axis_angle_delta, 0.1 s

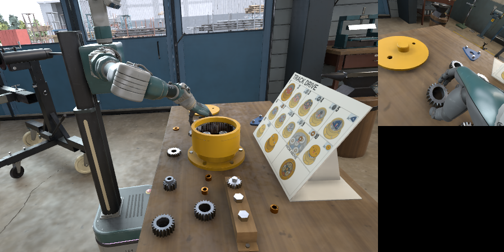R 454 -134 18, -5 31 -95, 98 18 0, 62, tips 15 9 124, 24 85 125, 6 87 125, -10 40 66, -21 39 60. Base. Camera 294 -1157 453, 10 91 -40, 99 -13 -6

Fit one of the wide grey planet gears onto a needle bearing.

position: -0.1 0.0 -0.1; rotation: -0.12 0.99 0.11 0.2; gripper: 3.6; thumb: 0.0 1.2 0.0; index: 0.0 -1.2 0.0; middle: 0.0 -1.2 0.0; ring: 0.0 0.0 -0.1; little: 0.0 0.0 -0.1
base: 0.0 0.0 0.0
